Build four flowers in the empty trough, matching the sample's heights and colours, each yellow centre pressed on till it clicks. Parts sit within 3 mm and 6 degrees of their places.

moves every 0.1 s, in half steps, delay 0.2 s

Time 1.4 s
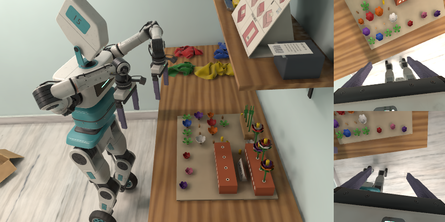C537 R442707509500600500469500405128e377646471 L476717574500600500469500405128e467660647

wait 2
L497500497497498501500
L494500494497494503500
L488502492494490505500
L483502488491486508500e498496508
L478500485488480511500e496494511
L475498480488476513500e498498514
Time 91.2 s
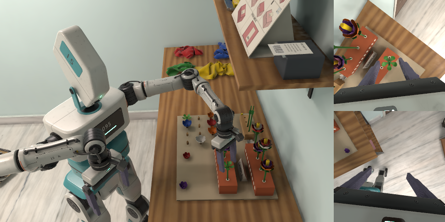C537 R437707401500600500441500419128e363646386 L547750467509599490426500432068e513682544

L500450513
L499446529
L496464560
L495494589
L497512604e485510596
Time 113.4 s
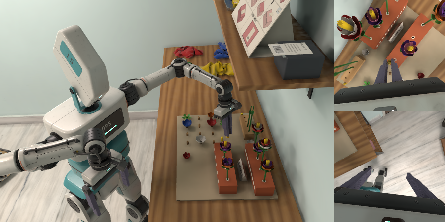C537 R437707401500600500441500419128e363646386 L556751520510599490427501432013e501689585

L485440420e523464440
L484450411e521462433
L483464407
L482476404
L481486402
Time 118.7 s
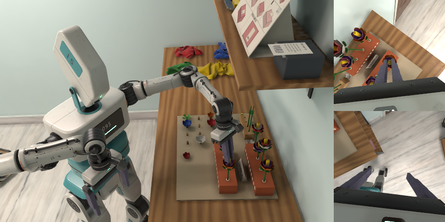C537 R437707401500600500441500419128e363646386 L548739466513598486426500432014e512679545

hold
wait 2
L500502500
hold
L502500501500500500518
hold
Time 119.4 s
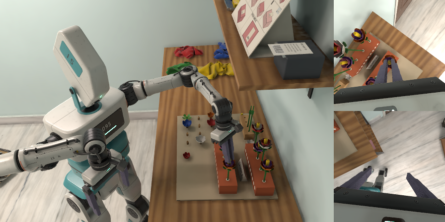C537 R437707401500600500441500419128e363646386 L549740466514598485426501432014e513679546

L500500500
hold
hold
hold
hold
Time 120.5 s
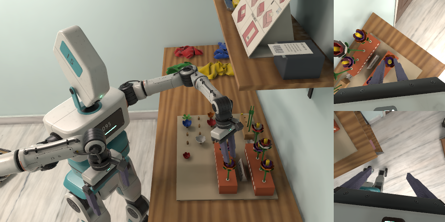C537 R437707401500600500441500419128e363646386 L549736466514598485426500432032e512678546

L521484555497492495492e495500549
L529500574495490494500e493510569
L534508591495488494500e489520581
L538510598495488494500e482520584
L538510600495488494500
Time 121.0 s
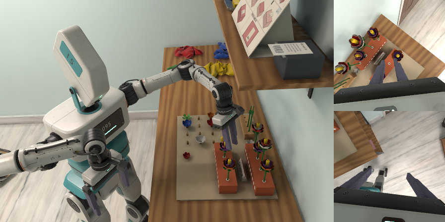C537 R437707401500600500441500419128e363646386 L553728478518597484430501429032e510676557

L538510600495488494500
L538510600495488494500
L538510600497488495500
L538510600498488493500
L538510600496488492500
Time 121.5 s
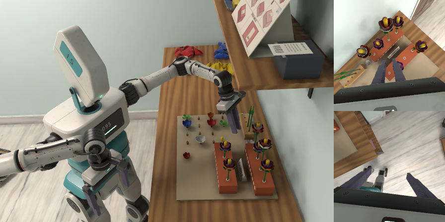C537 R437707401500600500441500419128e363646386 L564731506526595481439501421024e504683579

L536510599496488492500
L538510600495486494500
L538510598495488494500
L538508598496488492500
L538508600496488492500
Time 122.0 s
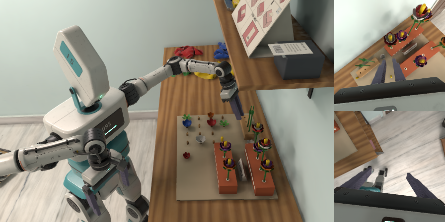C537 R437707401500600500441500419128e363646386 L572733530533592481447501415024e495690593

L535510595497488495500
L532508584497488495500
L524506562497492495500
L515504540499494496500
L507502519
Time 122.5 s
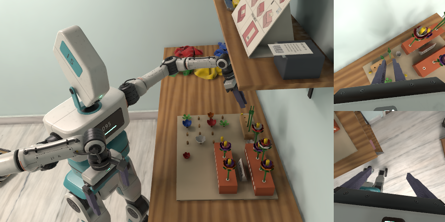C537 R437707401500600500441500419128e363646386 L583736559540590481458500409024e489694600

L503500505
L500500500500500500500
hold
L501500498
L508510496
L513522492503500499500
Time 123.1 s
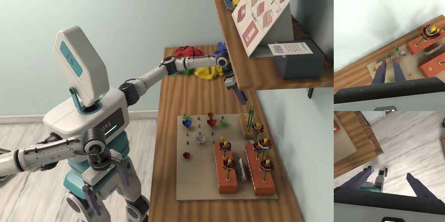C537 R437707401500600500441500419128e363646386 L585737564542589482460500408024e488695601

L520538490
L525550487
L524550489
L521542492e514494483
L516532495e511494487
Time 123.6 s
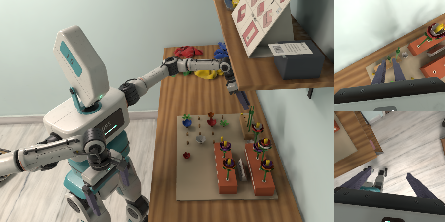C537 R437707401500600500441500419128e363646386 L588743562543589483460501408024e490694599

L512522495501500498500e507498492
L507514498e504500495
hold
hold
L498500499500500500486
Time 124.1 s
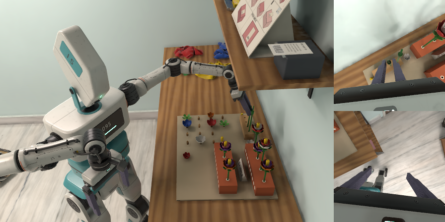C537 R437707401500600500441500419128e363646386 L593752561543589483460502408024e493694596

hold
L500500500
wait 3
L500500500500500500496
hold
hold
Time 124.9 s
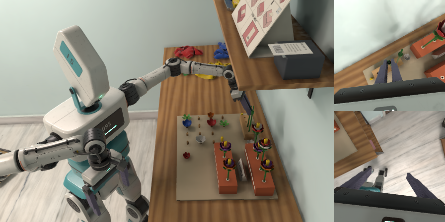C537 R437707401500600500441500419128e363646386 L593752561543589483460502408013e493693596

L501486498
L503470499
L503454499
L501446498
L499438497
L494438498
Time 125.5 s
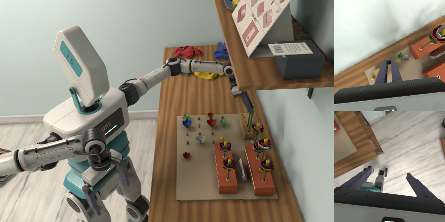C537 R437707401500600500441500419128e363646386 L594745560543589483460502408013e493693596

L473456498
L449476495
L436490476
L431496451
L434498429
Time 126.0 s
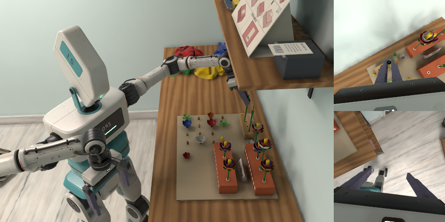C537 R437707401500600500441500419128e363646386 L586733559544588483460502408013e491692598

L437500419499502504500
L438498416497502503500
L438498416
L438498416
L440498416
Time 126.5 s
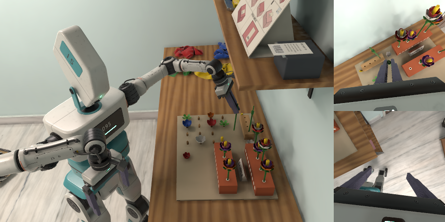C537 R437707401500600500441500419128e363646386 L569732539543589482460501408013e488694601

L446498426
L455502438497500501500e514484481
L471510459
L486518479
L494516492
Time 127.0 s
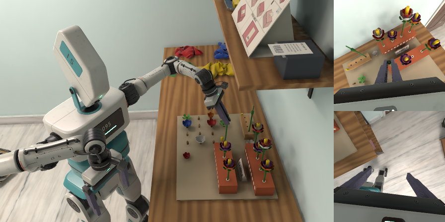C537 R437707401500600500441500419128e363646386 L555732520543589482460501408013e492691597

hold
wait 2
L499502502
L499504502
L497508503
L495510503
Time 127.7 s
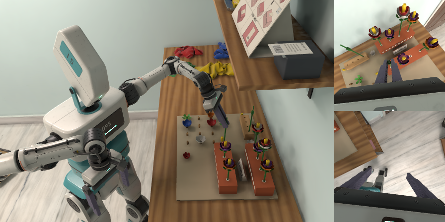C537 R437707401500600500441500419128e363646386 L553735518543589481460500408013e492691596

L497510503
L497508501
L497510501
L500510500
L500510500
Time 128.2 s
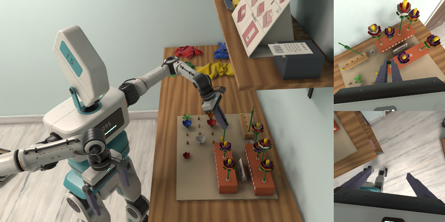C537 R437707401500600500441500419128e363646386 L552737518543589481460500408013e492692597

L500510500
L500510500
L500510500
L497510501
L497510503
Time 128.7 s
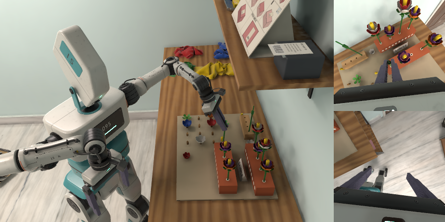C537 R437707401500600500441500419128e363646386 L552740518543589481460500408013e491692598

L497510503
L497512503
L497512503
L495510503
L495510503
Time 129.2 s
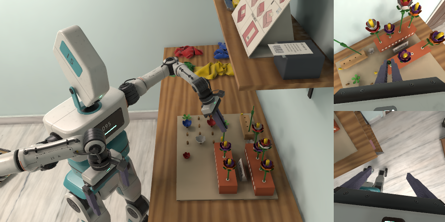C537 R437707401500600500441500419128e363646386 L552743519543588481460500408013e490693599

L497510503
L497510503501500503500
L497510503
L497510503502500501500
L497508503
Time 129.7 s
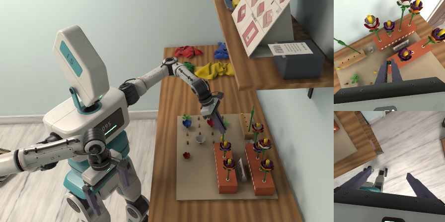C537 R437707401500600500441500419128e363646386 L551745519543588481460500408013e490694599

L497506503500500500511
L499504502
hold
hold
hold
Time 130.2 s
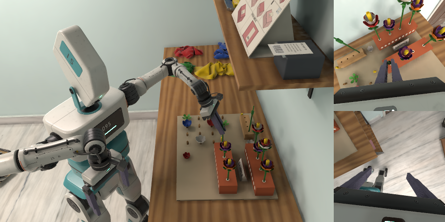C537 R437707401500600500441500419128e363646386 L550747520542589481460499408013e489695600

hold
hold
hold
L493486502
L485470508
L472454516
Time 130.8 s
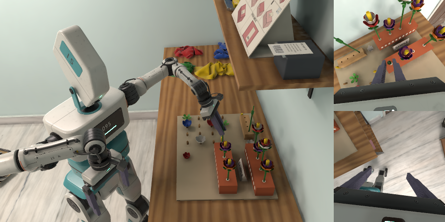C537 R437707401500600500441500419128e363646386 L550748520542589481460500408024e489694600

L460448527502502501540
L457466543505508506540
L463494558506512508540
L485518560507512511540
L509530557507514511540e475520513
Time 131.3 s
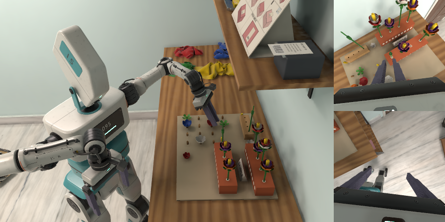C537 R437707401500600500441500419128e363646386 L542737526541589481458500409024e484696604

L530542566509516511523e482518511
L541550578509516511500e485512508
L543556585509518511500
L543554585509518511500
L543556585511518512500
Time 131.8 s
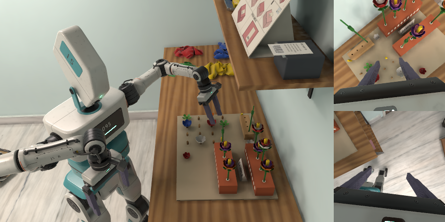C537 R437707401500600500441500419128e363646386 L546747546527595483444501417070e476701609

L543554583511518512500
L540550580511518512500
L536546572510516509500
L529544555506512506500
L519544540505508504500
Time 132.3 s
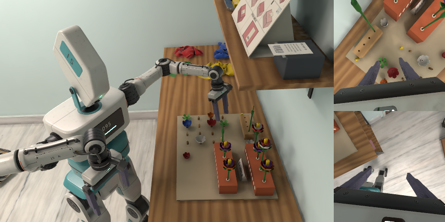C537 R437707401500600500441500419128e363646386 L557762569513598487430500428070e479699608

L512540521504504501500
L505536510
L503520503
hold
hold
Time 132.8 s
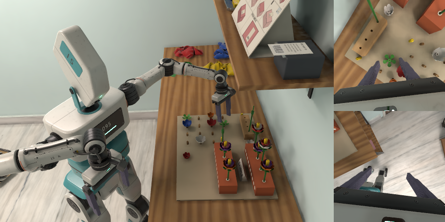C537 R437707401500600500441500419128e363646386 L561773577509599490427500432070e483698605

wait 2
L500510500
L498520499
L501528498
L501532498
L500530500
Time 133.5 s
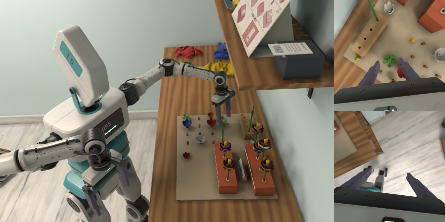C537 R437707401500600500441500419128e363646386 L561774577510599490427500432070e483698605

L500522500
L500512500
L500504500
hold
L500500500500500500484
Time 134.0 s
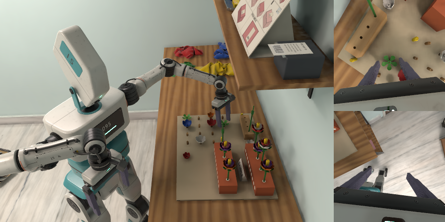C537 R437707401500600500441500419128e363646386 L561782577510599490427500432070e484698604

L500500500
hold
hold
hold
hold
hold
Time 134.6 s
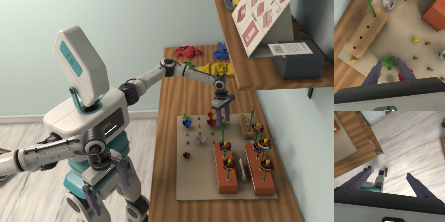C537 R437707401500600500441500419128e363646386 L561782577510599490427500432057e484698604

L500500500500500500497
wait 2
L500486500
L500470500
L501448498
L497434491
L492428466
L488426439
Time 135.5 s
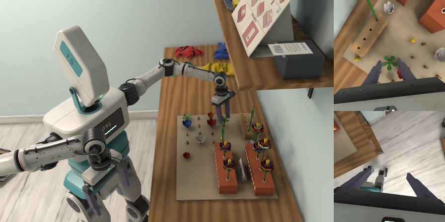C537 R437707401500600500441500419128e363646386 L561773576510599490427500432056e483698605

L485428422
L481428414
L481430414
L483430415
L481430414e531474468
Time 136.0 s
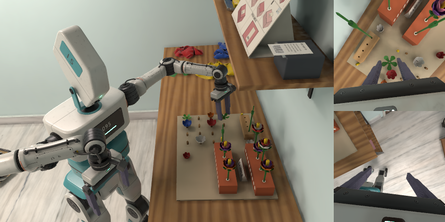C537 R437707401500600500441500419128e363646386 L557753558510599490427501432056e485696603

L481428414e532468464
L481428414e533464460
L482434417e532464458
L482452419
L482474423
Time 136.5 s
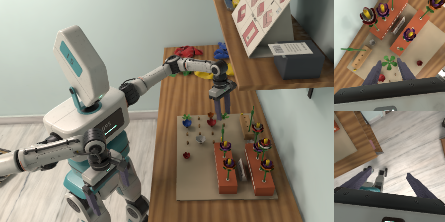C537 R437707401500600500441500419128e363646386 L552734535510599490427501432056e494689594

L489502448
L496520474
L499518491
hold
hold
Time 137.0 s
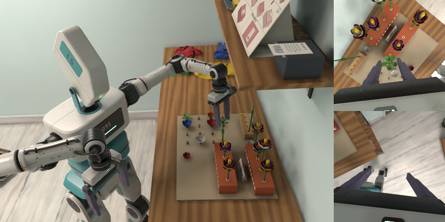C537 R437707401500600500441500419128e363646386 L549732521510599490427500432056e500684586

hold
L499504502
L501510503
L502512501
L500512500
L500510500
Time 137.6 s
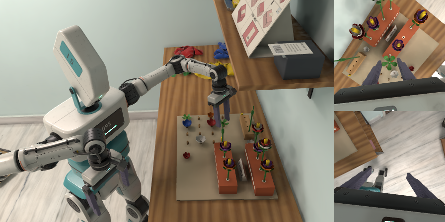C537 R437707401500600500441500419128e363646386 L549733521510599490427500432056e500684586

L500510500
L500510500
L500512500
L500512500
L503512499
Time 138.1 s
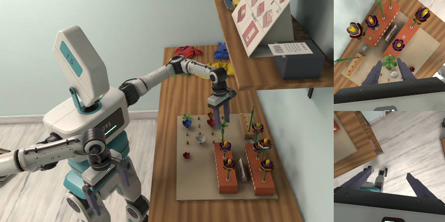C537 R437707401500600500441500419128e363646386 L549736521510599490427500432056e500685587

L503510499
L500510500
L500512500
L500512500
L501510498
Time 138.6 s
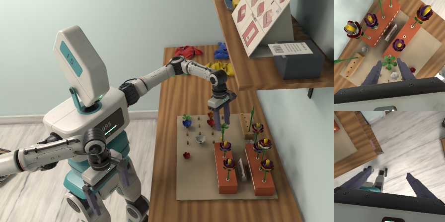C537 R437707401500600500441500419128e363646386 L549739520510599490427500432056e500686587

L501510498
L501510498
L500510500500502500512
hold
L500502500500500500500
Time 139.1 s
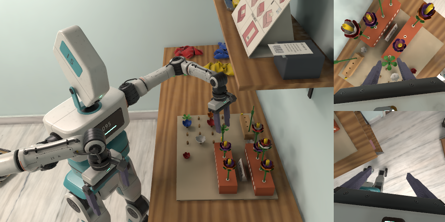C537 R437707401500600500441500419128e363646386 L550742520510599490427500432056e500687587

hold
hold
hold
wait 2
L500484500
L499468502
